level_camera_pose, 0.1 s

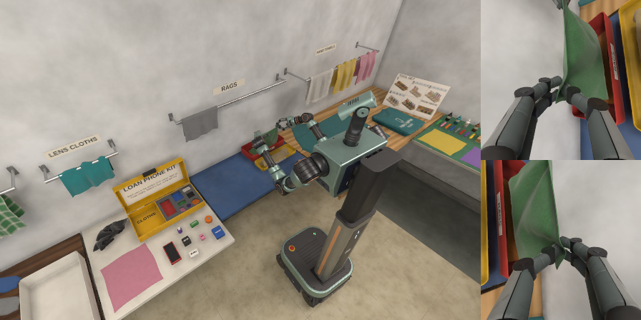R 251 1083 1514, -78 51 35, -33 -82 46, 0, tips 0 -6 146, 12 4 147, -12 5 148. L 101 1083 1393, 7 46 88, 33 82 -46, 0, tips 0 7 147, 12 -6 148, -12 -4 148. Base. Camera 2072, -2 69 73, 100 3 0
R563771629422551535467418546000t500500500i500500500m500500500 L525771598507546588533582454000t500500500i500500500m500500500 B500500500

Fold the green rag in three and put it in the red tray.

R563772628422552535467418547000t500513494i500490496m500489495 L525772598507547588534582454000t500485493i500514494m500510495
